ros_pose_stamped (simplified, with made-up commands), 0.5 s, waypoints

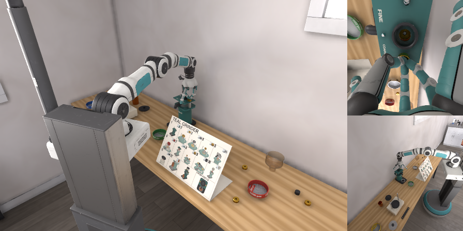R 805 -68 237, 1 0 -100, 14 -99 0, 0, tips 0 -7 144, 109 -35 132, 7 4 144, -5 6 144, -109 -35 132. Base. Camera -613 -573 983, 79 35 -51, 39 -92 -4
pose: {position: {x: 0.8050, y: -0.0677, z: 0.2373}, orientation: {x: 0.998, y: 0.069, z: 0.003, w: 0.000}}
gripper: {position: 0.0000}
thumb: {thumb_x: 0.0000, thumb_y: -0.0072, thumb_z: 0.1442}
index: {index_x: 0.1091, index_y: -0.0355, index_z: 0.1323}
middle: {middle_x: 0.0072, middle_y: 0.0044, middle_z: 0.1444}
ring: {ring_x: -0.0052, ring_y: 0.0056, ring_z: 0.1444}
little: {little_x: -0.1093, little_y: -0.0352, little_z: 0.1323}
base: {forward: 0.0000, left: 0.0000, turn_left: 0.000}

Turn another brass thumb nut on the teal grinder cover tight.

pose: {position: {x: 0.8028, y: -0.0660, z: 0.2425}, orientation: {x: 0.976, y: 0.216, z: -0.001, w: 0.000}}
gripper: {position: 0.0088}
thumb: {thumb_x: 0.0000, thumb_y: -0.0114, thumb_z: 0.1466}
index: {index_x: 0.1126, index_y: -0.0369, index_z: 0.1295}
middle: {middle_x: 0.0065, middle_y: 0.0117, middle_z: 0.1470}
ring: {ring_x: -0.0068, ring_y: 0.0096, ring_z: 0.1475}
little: {little_x: -0.1130, little_y: -0.0366, little_z: 0.1289}
base: {forward: -0.0001, left: 0.0003, turn_left: 0.000}
